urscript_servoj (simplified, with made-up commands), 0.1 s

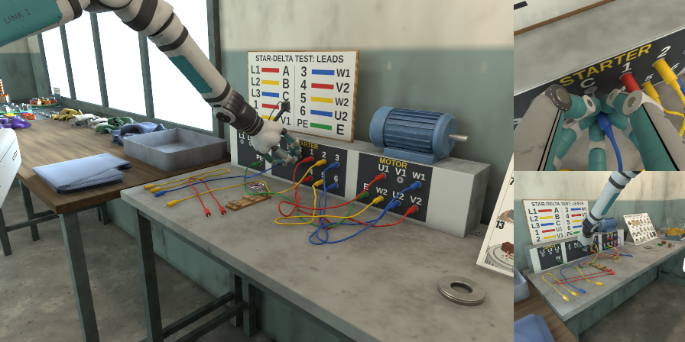R joints -24 57 78 -99 19 -94, 834 254 105, 77 -1 -64, -56 -50 -67, 10, tips 0 -10 142, 11 -3 145, 11 10 143, -10 9 143, -10 -3 145. Torso joints 701. Camera 290 -667 403, 40 86 -31, 91 -42 -1
servoj([-0.4151, 1.0030, 1.3551, -1.7314, 0.3303, -1.6466])
rq_move(239)
set_thumb([0.000, -0.010, 0.142])
set_index([0.011, -0.003, 0.145])
set_middle([0.011, 0.010, 0.143])
set_ring([-0.010, 0.009, 0.143])
set_little([-0.010, -0.003, 0.145])
set_torso([0.701])

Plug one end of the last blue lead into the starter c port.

servoj([-0.4139, 1.0159, 1.3295, -1.6963, 0.3271, -1.6840])
rq_move(245)
set_thumb([0.000, -0.002, 0.136])
set_index([-0.023, 0.007, 0.115])
set_middle([-0.013, -0.007, 0.122])
set_ring([0.014, -0.010, 0.120])
set_little([0.023, 0.008, 0.115])
